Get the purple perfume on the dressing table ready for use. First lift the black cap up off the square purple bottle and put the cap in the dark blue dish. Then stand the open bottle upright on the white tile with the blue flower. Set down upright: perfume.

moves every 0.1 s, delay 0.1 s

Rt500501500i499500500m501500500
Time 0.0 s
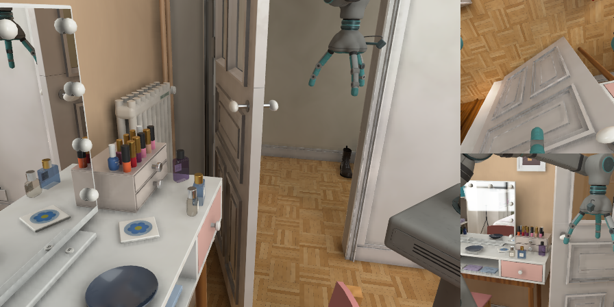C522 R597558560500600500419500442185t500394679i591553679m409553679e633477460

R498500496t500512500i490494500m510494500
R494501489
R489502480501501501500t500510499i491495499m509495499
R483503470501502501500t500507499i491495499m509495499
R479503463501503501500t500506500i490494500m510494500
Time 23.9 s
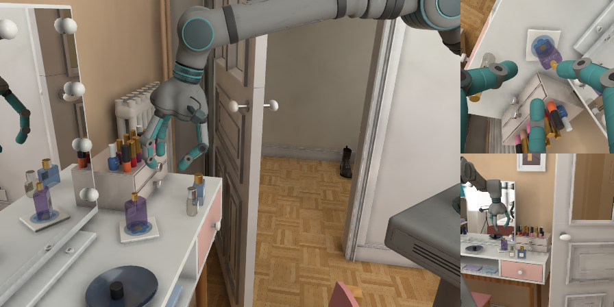C522 R466577433473596501404473506057t500462679i533519679m467519678e592494422

hold
hold
hold
hold
hold
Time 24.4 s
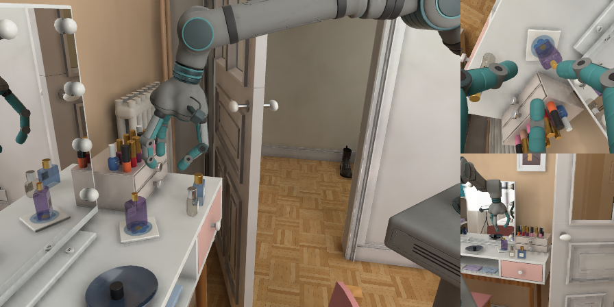C522 R466577433473596501404473506057t500462679i533519679m467519678e591494422

done
